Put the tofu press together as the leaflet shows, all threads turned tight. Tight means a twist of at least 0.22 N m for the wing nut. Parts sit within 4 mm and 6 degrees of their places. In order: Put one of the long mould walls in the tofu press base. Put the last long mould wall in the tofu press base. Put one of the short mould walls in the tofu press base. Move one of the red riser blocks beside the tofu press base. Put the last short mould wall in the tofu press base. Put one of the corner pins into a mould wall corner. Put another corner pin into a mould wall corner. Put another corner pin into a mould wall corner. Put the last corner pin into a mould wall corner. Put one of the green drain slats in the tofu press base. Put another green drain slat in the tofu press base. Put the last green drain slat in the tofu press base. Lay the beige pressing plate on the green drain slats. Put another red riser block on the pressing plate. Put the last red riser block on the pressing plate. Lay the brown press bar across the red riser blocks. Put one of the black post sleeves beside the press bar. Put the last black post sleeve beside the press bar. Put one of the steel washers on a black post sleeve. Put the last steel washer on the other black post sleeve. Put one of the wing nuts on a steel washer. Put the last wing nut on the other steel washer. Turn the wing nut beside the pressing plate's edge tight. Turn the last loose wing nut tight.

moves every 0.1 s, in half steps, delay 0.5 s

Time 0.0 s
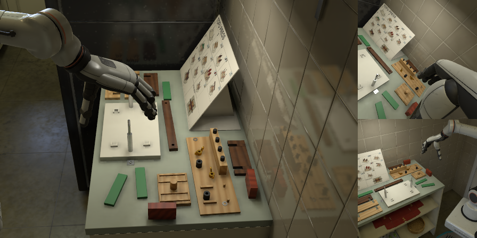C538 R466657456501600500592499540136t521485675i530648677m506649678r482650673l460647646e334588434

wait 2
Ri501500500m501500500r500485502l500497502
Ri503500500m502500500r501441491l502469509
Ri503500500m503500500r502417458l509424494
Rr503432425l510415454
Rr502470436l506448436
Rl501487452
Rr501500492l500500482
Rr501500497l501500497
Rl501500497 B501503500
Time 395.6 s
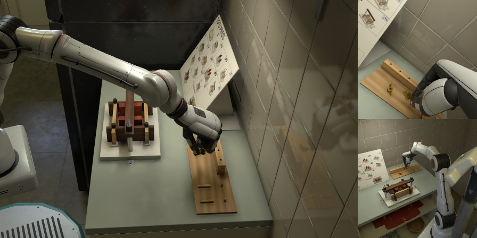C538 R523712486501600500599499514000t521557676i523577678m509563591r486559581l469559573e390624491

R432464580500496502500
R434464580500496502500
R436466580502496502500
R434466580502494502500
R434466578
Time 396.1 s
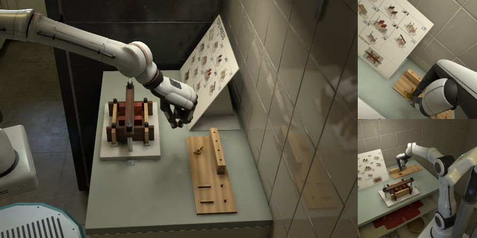C538 R505703507501600500598499517000t521557676i523577678m509564589r486560580l469560573e372617497

R434466580500496502500
R436466580500496504500
R436466578502496504500
R438474576502496502500
R442488570502496502500
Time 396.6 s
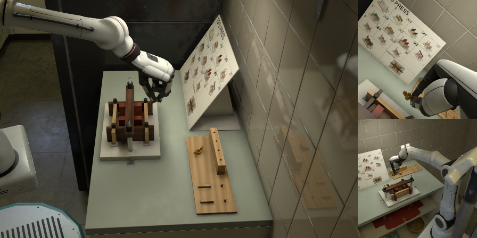C538 R487693529502600500598499521000t521557676i523577678m509564589r486560580l469560573e354614498

R462514546
R484530520
R496524506
R500508500
hold
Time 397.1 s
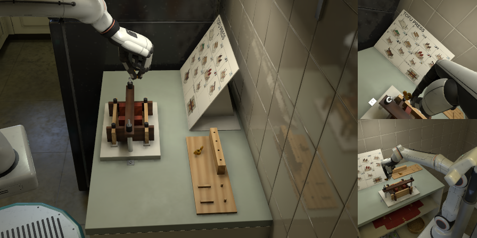C538 R469685550501600500597499524000t521557676i523577678m509564589r486560580l469560573e344615494

hold
hold
hold
R500500498
R500500496
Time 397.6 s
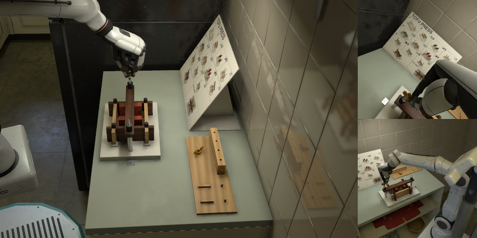C538 R464689557500600500597500525000t521557676i523577678m509564589r486560580l469560573e343615493

hold
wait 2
R500504498500500490500
R498508498502498480500
R496508498502498484500
R498506498502500494500
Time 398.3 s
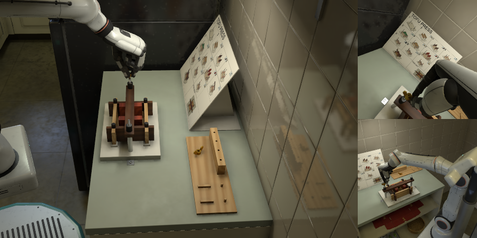C538 R464689556500600500597500525000t521557676i523577678m509564589r486560580l469560573e343615493

R500506500
R500506500
R500506498
R500506498
hold
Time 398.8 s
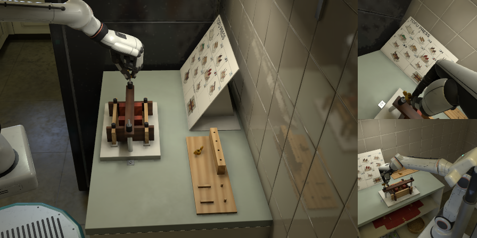C538 R464691556510600502596490526000t521557676i523577678m509564589r486560580l469560573e339615491

hold
hold
R498504498
R498508498
R500510500
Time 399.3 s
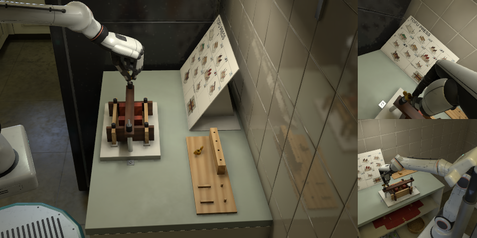C538 R465692556510600502596490526000t521557676i523577678m509564589r486560580l469560573e339615491

R500506500
R500504498
R500504498
hold
R500502498500502500500
R498502498500516500500
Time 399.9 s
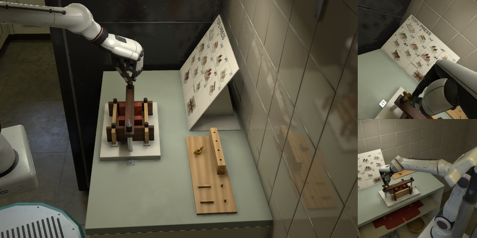C538 R464694556510600502596490526000t521557676i523577678m509564589r486560580l469560573e339615491

R494502498500530500500
R494502498500536500500
R494502498498538500500t503517494r500501499
R494502498498538500500
R494502500498536500500
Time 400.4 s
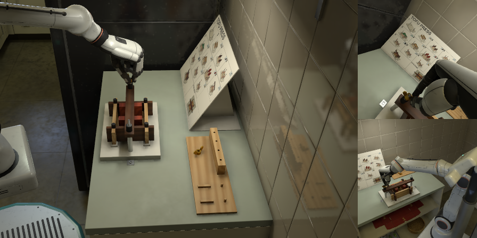C538 R464695556510600502597490524000t521558676i523577678m509564589r486560580l469560573e340615491

R494502500498536502500
R496500500500538502500
R496500500500538500500
R494500500498536500500
R494500502498538500500
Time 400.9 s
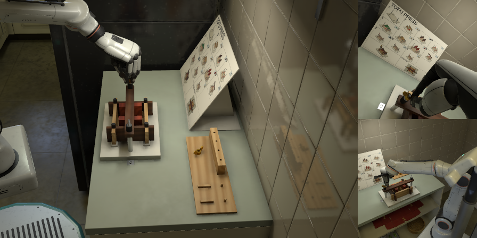C538 R463695556510599499599490490000t521558676i523577678m509564589r486561579l469560572e344615492

R494500502498538502500
R494500502500536502500
R496500502500536502500
R496500502498536500500
R496500504498536500500
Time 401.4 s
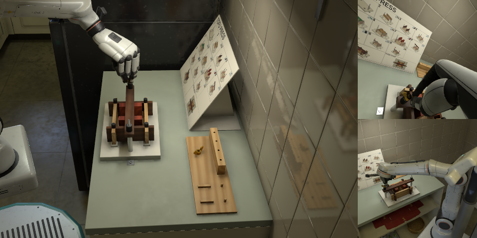C538 R462695557509599497591490460000t521558676i523577678m509564589r486561579l469560572e350614497

R496500504500536502500
R496500504500536502500
R496500504500536502500
R498500504500534500500
R498500502500522500500
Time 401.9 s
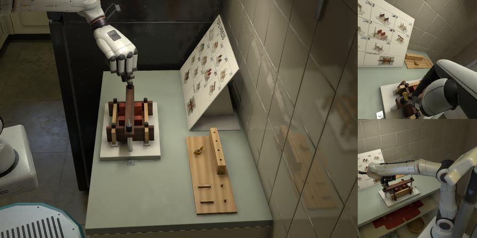C538 R460695557508599493569490429000t521558676i523577678m509564589r486561579l469560572e360616508

hold
hold
R500500498500498502500t503513496i502486495
Rt501504499i501495499
Rt500499500i500501500
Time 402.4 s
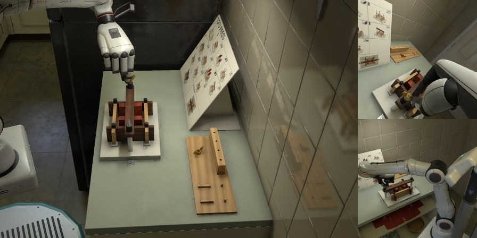C538 R459695558505600492544491411000t521558676i523577678m509564589r486561579l469560572e367618516

Rt500499500i500501500
Rt500498500i500502500
Rt500498500
Rt500495500i499505499m500499502r500499502l500499502
Rt501495500i499505499m500500503l500500504
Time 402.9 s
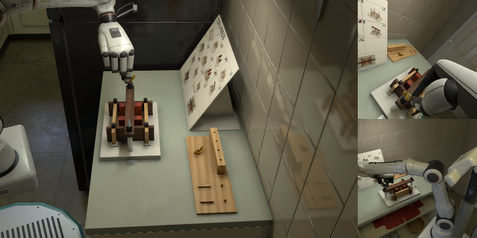C538 R459695559504600492542491410000t521557676i523578679m509564589r486561579l469560572e368619517

Rt501496500i499504500m500499510r500497508l500498505
Rt501497500m500499506r500498506l501497508
Rm500496507
Rm500498506r500500503l501500502
Rr500500503l501500502
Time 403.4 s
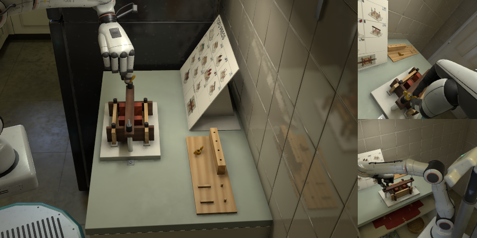C538 R459696559504600492542491410000t520553676i523581678m509563590r486560581l468559573e368619517

Rr500500503
Rm499501502r500500503l501499503
Rm499501502r500500503
Rm500501502
R500498496m500501501r500499502
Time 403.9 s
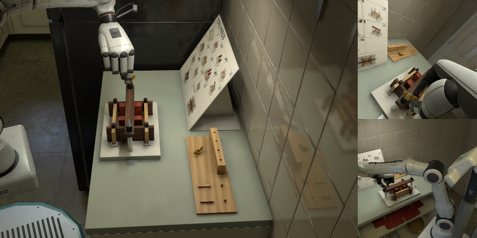C538 R459696559504600492542491410002t521549676i522585678m509560602r486558588l469557581e368619517

hold
hold
R498498498
hold
hold
R500476498
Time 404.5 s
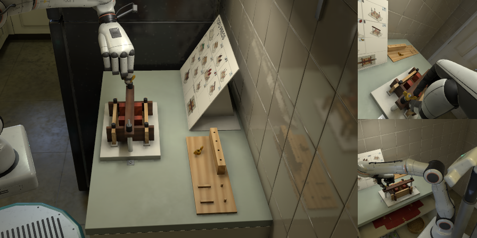C538 R460696558504600492542491410003t522549676i522584678m509561605r486557593l470556585e368619517

R502454494t500499501i500501500
R520452476502498500500
R544470454502494500500t500499500
R562500438502490502500
R568526430502490502500
R570540428502490500500
R570540428504488498500
R570540428504488498500
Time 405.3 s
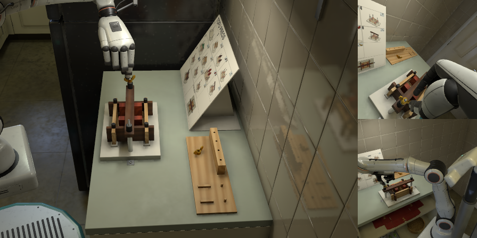C538 R463688555504600492543491410004t521548677i522585678m509562605r486557594l470556585e368618514

R570540426502490498500
R570540428502490498500
R570540428502488498500
R572540428502488498500
R570540430504490498500
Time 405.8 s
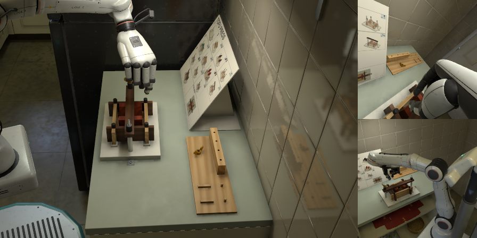C538 R480694539502600495551494414004t521548676i522585678m509562605r486557594l470556585e371618511

R570540430504490498500
R570540430502490498500
R568538432502490498500
R562538436502490498500
R546534452500492498500
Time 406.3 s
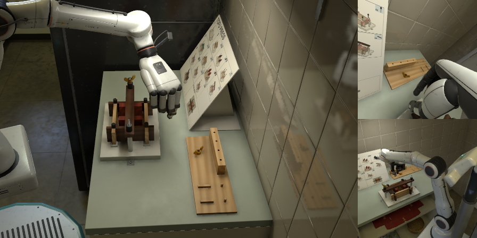C538 R500705520501600497560497420004t521548676i522585678m509562605r486557594l470556585e380621509

R526528472500496498500
R512516488
hold
hold
hold
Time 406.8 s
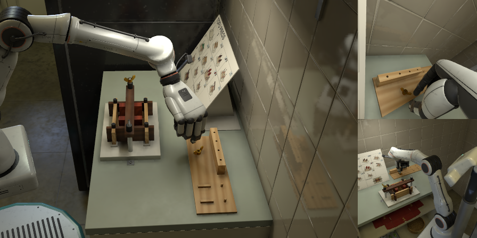C538 R519716502500600500568500426004t521548676i522585678m509562605r486557594l470556585e394627505

hold
hold
R496500504
hold
hold
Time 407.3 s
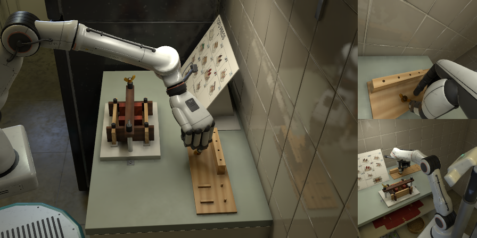C538 R523720498500600500569500428004t521548676i522585678m509562606r486557594l470556585e397628504

hold
R500514496500494498500
R500528494500490498500
R498530494
R498520498
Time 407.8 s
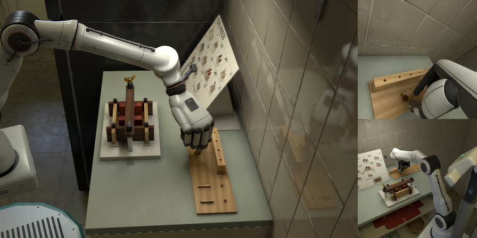C538 R523721499500600500569500428004t521548676i522585678m509562606r486557594l470556585e397628504

R498510500
R498500500500498500500
hold
Rt500502500i500497500
Rt500505500i500495500
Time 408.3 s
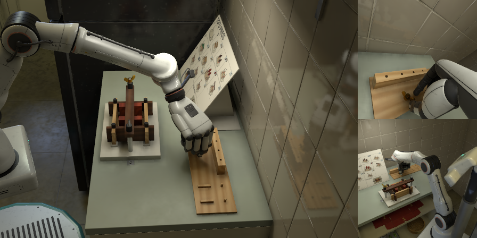C538 R523726498501600500572499431004t521548676i522585678m509562606r486557594l470556585e397629503

Ri500495500
Rt500504500i501495500
Rt500504500i501495500
Rt500504500i501494500
Rt500504500
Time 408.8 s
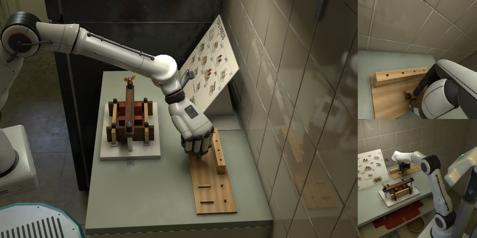C538 R523727498501600500573499431001t521550676i522583678m509562605r486557594l470556585e398629503

Rt500503499i500495498
R498500500t501510496i502489495m500500496r500501497l500500497
Rt502517494i503483493r500500496l501500496
Rt502518494i503482493m500500495r500500496
Rt502517494m500500495r500500496l501501496
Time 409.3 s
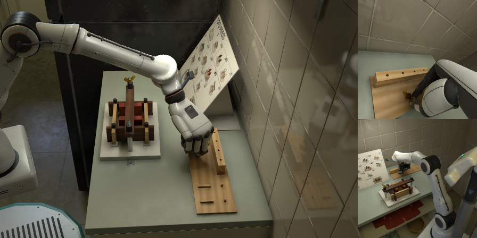C538 R523727498501600500573499431000t521554677i523577679m509562605r486557594l470556585e398629503

Rr500500496
Rm500500496r499500496l501501497
Rm500500496r499501496l500501497
R498494500
R494478500500498500500m500500496r500501496l500501497
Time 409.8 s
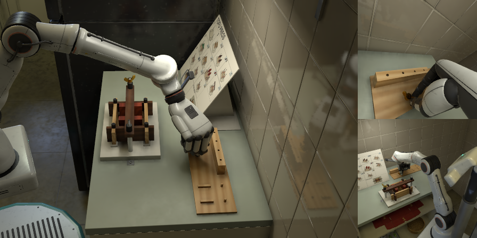C538 R523727498501600500573499431000t521556676i523575678m509562600r486557590l470556581e398629503

R484460498500494500500m500500496l500501497
R464450498500482500500
R444448496500470500500m500501497r500502498l500501498
R434446496502464500500
R430446496502464500500
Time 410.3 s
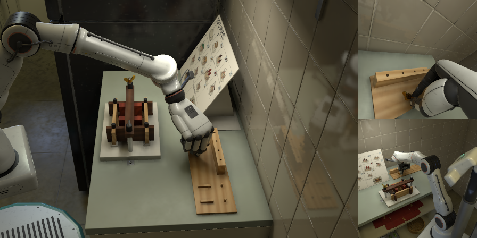C538 R523726498501600500573499432000t521556676i523575678m509562594r486558584l470558576e398629503

R432446496500464500500m500501499r499502499
R432446496500462502500
R432446496502462502500
R430444496502462502500
R432446498502464502500
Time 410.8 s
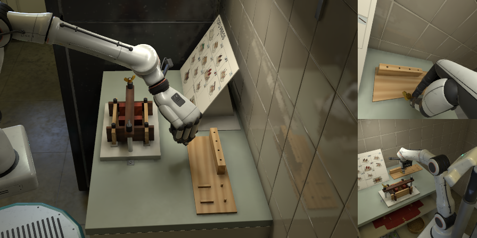C538 R511713497501600500587499451000t521556676i523575678m509563589r486559580l469559572e382620500

R430444498502464502500
R432444496502462502500
R434446496502462502500
R434456498502464502500
R440468498502466504500
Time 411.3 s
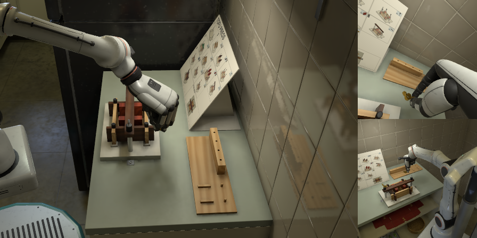C538 R492699496502600499599498484000t521556676i523575678m509564589r486561579l469559572e358615497

R460498498500478504500
R482526498500490504500
R494526500502496504500
hold
hold
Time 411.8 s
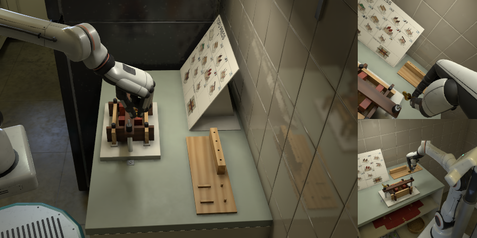C538 R474686495503600499598498517000t521556676i523575678m509564589r486561579l469559572e339615498

hold
R500504502500500492500
R498510502502500486500
R498510500502500490500
R500508498500500496500
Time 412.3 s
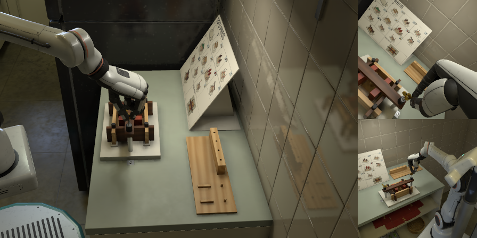C538 R470689495501600500597499525000t521556676i523575678m509564589r486561579l469559572e337615499

R500506500
R498506500
R500504500
R500506498
hold
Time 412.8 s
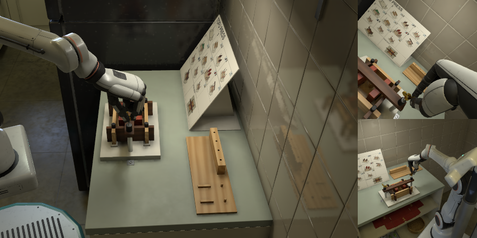C538 R470690495507600501596493525000t521556676i523575678m509564589r486561579l469559572e334616500

hold
hold
R500504500
R500508500
R500508500
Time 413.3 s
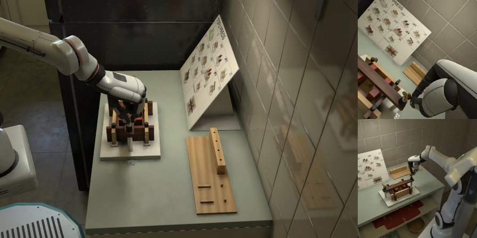C538 R470692495507600500596493526000t521556676i523575678m509564589r486561579l469559572e334616500

R498506500
R498506500
R500504500
R500502500
R498500500500504500500
R496502500500516500500
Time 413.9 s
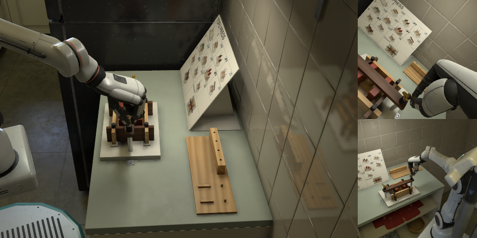C538 R470694495507600500596493526000t521556676i523575678m509564589r486561579l469559572e334616500

R494502500500528500500
R494502498500536500500
R492502498498538500500
R492502500498538500500
R494502500498536500500
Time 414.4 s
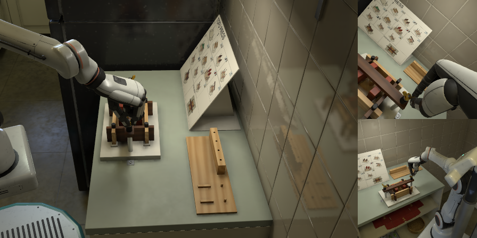C538 R470695495507600500597493524000t521556676i523575678m509564589r486561579l469559572e334616500

R494502500498536502500
R494502500498536502500
R494502500500536500500
R494502500500538500500
R494502500498538502500
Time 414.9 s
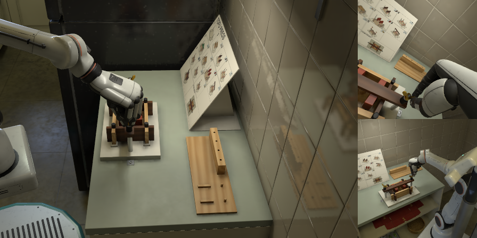C538 R469695495508600498599492493000t521556676i523575678m509564589r486561579l469559572e329617498

R494502500498536502500
R494500500498536502500
R494500500498538502500
R496500502500536502500
R494500502500536502500
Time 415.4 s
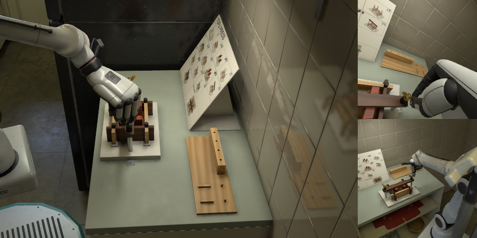C538 R467695495507600497591492460000t521556676i523575678m509564589r486561579l469559572e329617495

R494500502500536502500
R496500502498538502500
R496500502500536502500
R496500504500534502500
R496500502500522502500t504517494
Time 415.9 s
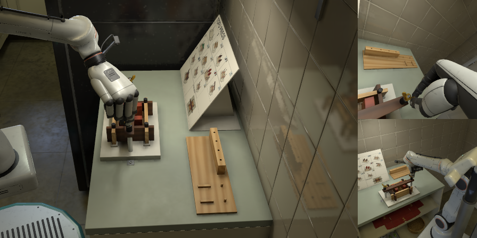C538 R466695496505600494572492431000t521556676i523575678m509564589r486561579l469559572e336615493

hold
hold
Rt502513496i502487495
Rt501504499i501496499
Rt500499500i500501500
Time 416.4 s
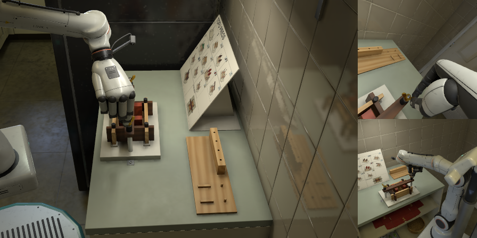C538 R465695497503600493544492411000t521556676i523575678m509564589r486561579l469559572e347614496

Rt500499500i500501500
Rt500498500i500502500
Rt500498500i499502500
Rt500495500i499507500m500499502r500499502l500499502
Ri499507499m500500503
Rt500498500i499505500m500498510r500497508l501497507
Rt500499500m500499506r500498506l501499504
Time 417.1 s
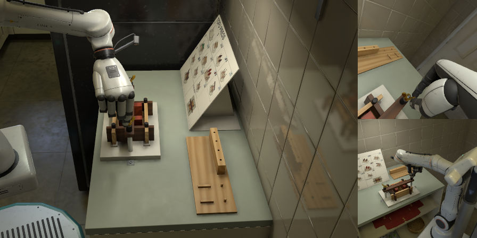C538 R465695497502600493541493409000t521554676i523577678m509564589r486561579l469559572e349614496

Rm500499509l501498507
Rm500500508r500500503l501499506
Rr500500503
Rr500500503
Rr500500503l501500501
